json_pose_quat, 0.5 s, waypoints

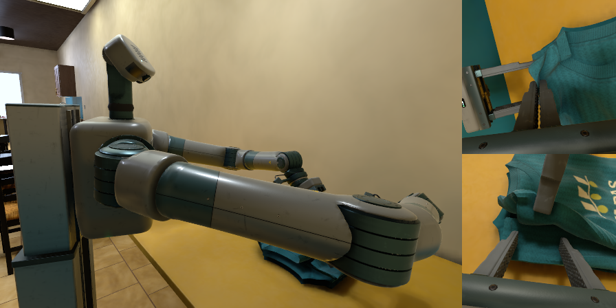R 639 -242 874, -24 60 -77, 93 37 0, 72. L 619 -200 923, 14 -65 -75, -22 72 -66, 4. Base. Camera 109 -759 1293, 33 93 -18, 94 -33 3
{"right": {"position": [0.639, -0.242, 0.874], "rotation": [0.282, -0.525, -0.779, -0.193], "gripper": 0.072}, "left": {"position": [0.619, -0.200, 0.923], "rotation": [0.029, -0.129, 0.926, -0.353], "gripper": 0.004}, "base": [0.000, 0.000, 0.000]}

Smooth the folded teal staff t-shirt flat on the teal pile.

{"right": {"position": [0.634, -0.230, 0.866], "rotation": [0.282, -0.526, -0.779, -0.193]}, "left": {"gripper": 0.006}}
